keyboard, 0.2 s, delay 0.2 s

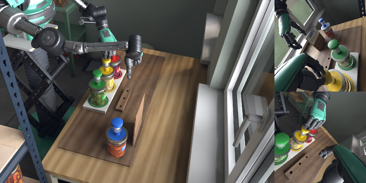R 11 695 949, 1 100 0, -1 0 100, 80, tips 15 -1 124, 23 94 126, 6 94 126, -10 40 66, -21 39 60. L -114 735 1114, 1 100 -1, -50 2 87, 3, tips 15 -38 124, 23 -56 125, 7 -56 125, -10 -40 66, -21 -39 60. Base. Camera 963, 5 65 75, 100 -7 0

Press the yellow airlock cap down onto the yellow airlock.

L> a2 r25 s9
